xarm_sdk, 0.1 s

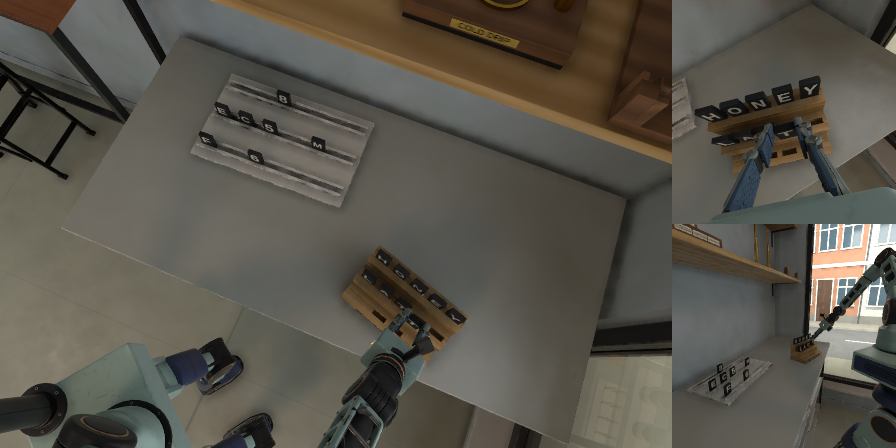R 597 -86 162, 60 21 -77, 33 -95 -1, 35. Base. Camera 408 -64 1147, 16 24 -96, 86 -51 1
arm.set_servo_cartesian([597.2, -86.4, 161.5, -179.5, -39.8, 18.7])
arm.set_gripper_position(213)
base.move(0.0, 0.0, 0.0)

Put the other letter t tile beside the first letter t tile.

arm.set_servo_cartesian([616.6, -91.0, 153.5, -180.1, -40.0, 18.7])
arm.set_gripper_position(159)
